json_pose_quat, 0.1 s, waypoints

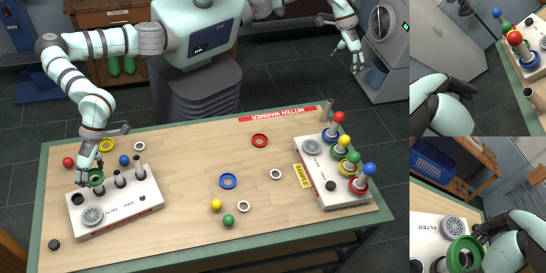R 431 -579 994, 2 -6 -100, 57 -82 6, 49, tips 13 6 105, 20 67 106, 6 68 105. L 514 270 1072, 0 0 -100, -100 0 0, 81, tips 13 10 103, 18 -89 104, 3 -90 105. Base. Camera 1020 -585 1806, -52 33 -79, 53 85 0
{"right": {"position": [0.431, -0.579, 0.994], "rotation": [0.031, 0.954, 0.299, 0.000], "gripper": 0.049, "thumb": [0.013, 0.006, 0.105], "index": [0.020, 0.067, 0.106], "middle": [0.006, 0.068, 0.105]}, "left": {"position": [0.514, 0.270, 1.072], "rotation": [0.000, 0.707, -0.707, -0.001], "gripper": 0.081, "thumb": [0.013, 0.010, 0.103], "index": [0.018, -0.089, 0.104], "middle": [0.003, -0.090, 0.105]}, "base": [0.000, 0.000, 0.000]}

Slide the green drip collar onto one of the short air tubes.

{"right": {"position": [0.432, -0.578, 0.991], "rotation": [0.031, 0.954, 0.300, -0.005], "gripper": 0.035, "thumb": [0.014, 0.021, 0.104], "index": [0.019, 0.060, 0.105], "middle": [0.006, 0.063, 0.104]}, "left": {"rotation": [0.000, 0.707, -0.707, 0.000]}}
